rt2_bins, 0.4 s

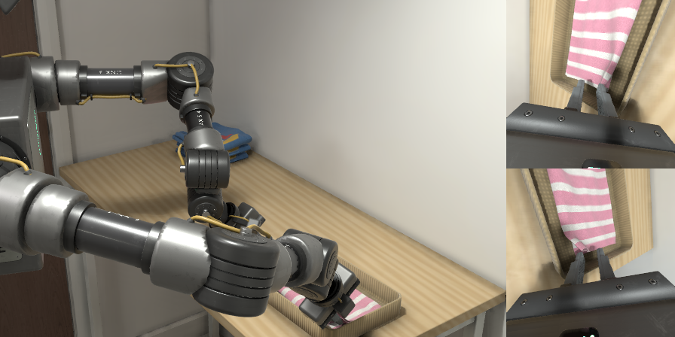R 664 -161 55, 46 45 -77, 73 30 61, 24. L 571 75 56, 62 10 -78, -73 -30 -62, 24. Base. Camera 221 -1235 867, 22 89 -41, 97 -24 0

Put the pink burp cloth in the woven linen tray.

0 119 117 150 128 128 128 174 114 127 151 128 129 128 175 128 128 128
